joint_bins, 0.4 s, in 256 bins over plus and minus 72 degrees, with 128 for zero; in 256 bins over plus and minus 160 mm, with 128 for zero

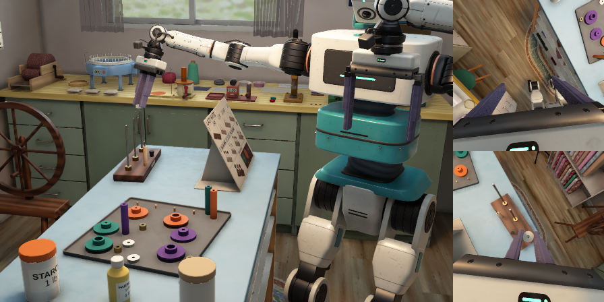R joints 108 115 -84 56 -92 90 -49, 156 -816 965, 37 -7 -93, -19 -98 0, 28. L joints 122 39 -96 102 -62 98 -116, 410 161 1101, 0 0 -100, 0 -100 0, 128. Torso joints 348. Base. Camera 1489 536 1419, -77 -55 -32, -59 81 1

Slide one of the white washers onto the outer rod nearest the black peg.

130 129 122 128 130 124 127 37 128 128 128 128 128 128 128 255 128 128 128 128
